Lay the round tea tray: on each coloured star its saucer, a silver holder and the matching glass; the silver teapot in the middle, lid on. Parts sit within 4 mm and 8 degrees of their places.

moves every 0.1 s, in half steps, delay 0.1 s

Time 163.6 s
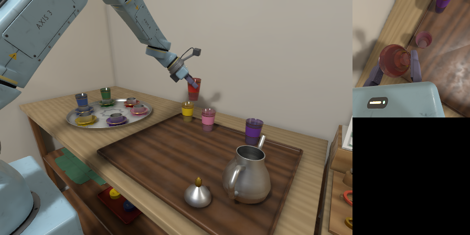C522 R523541431572570499498500400053e457462369

R417506572500488500500
R417506572500488500500
R419506568500488500500
R418506571502488499500
R418506571500488500500
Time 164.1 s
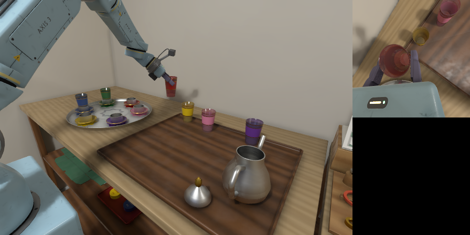C522 R500543451571570507510500400053e447465379

R417508572500488500500e471524537
R417508569500488500500e471526537
R417512569500488500500e467530538
R417512569500488500500
R418512571502488499500
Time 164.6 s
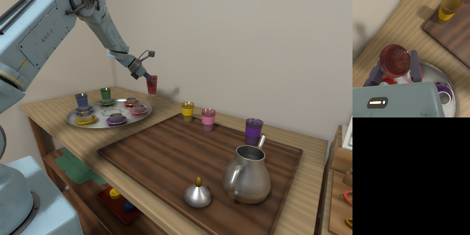C522 R477546470570570515521500402053e438472389

R418514571502488499500
R417518569500488500500
R419522568500488500500
R425528566500488500500
R434534558500490500500
